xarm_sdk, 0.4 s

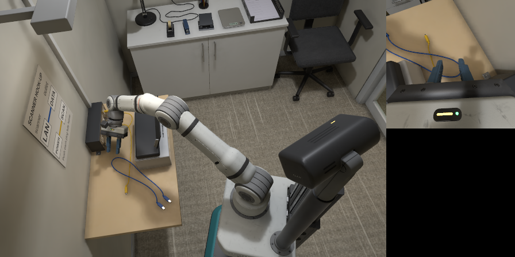R 701 -105 111, 5 67 -74, 100 -2 4, 34. Base. Camera 125 447 1246, 17 -53 -83, -98 -21 -7
arm.set_servo_cartesian([700.7, -105.0, 111.0, 176.5, -42.3, 91.2])
arm.set_gripper_position(265)
base.move(0.0, 0.0, 0.0)

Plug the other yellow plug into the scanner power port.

arm.set_servo_cartesian([657.9, -14.2, 86.7, 178.9, -48.6, 112.4])
base.move(-0.1, 0.0, 0.0)
